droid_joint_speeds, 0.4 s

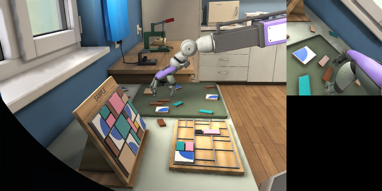R joints 2 80 157 2 -43 -3, 790 1 823, 0 0 -100, 100 1 0, 61, tips 15 10 122, 24 86 123, 7 85 123, -8 31 78, -18 32 70. Torso joints 630. Base. Camera 777 1093 1205, 9 -94 -33, -100 -8 -4

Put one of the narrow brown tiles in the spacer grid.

[0.00, -0.08, 0.009, 0.00, 0.08, -0.01, 0.35, 0.000, 0.000, 0.000, 0.000, 0.000, 0.000, 0.000, 0.000, 0.000, 0.000, 0.000, 0.000, 0.000, 0.000, 0.000, 0.000, 0.000, 0.000, 0.000]
